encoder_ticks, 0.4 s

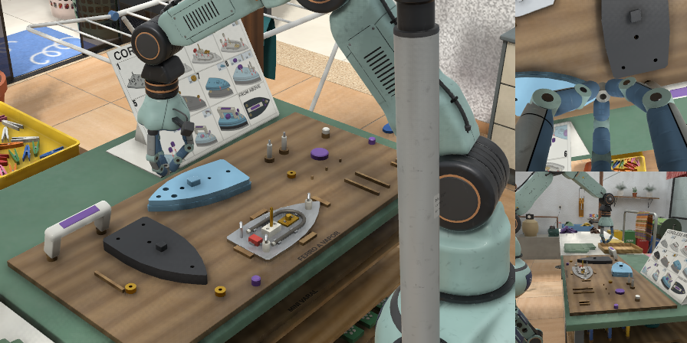R joints -14 26 89 -2 57 -30, 512 129 170, 1 0 -100, 70 71 1, 9, tips 0 -11 146, 12 7 147, -11 7 146. Torso joints 281. Base. Camera -476 990 912, 57 -65 -50, -75 -66 0
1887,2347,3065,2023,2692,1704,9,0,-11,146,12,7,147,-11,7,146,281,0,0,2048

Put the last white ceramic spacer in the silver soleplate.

1930,2222,3311,2025,2580,1639,0,0,0,141,-3,-3,138,1,1,139,281,0,0,2048
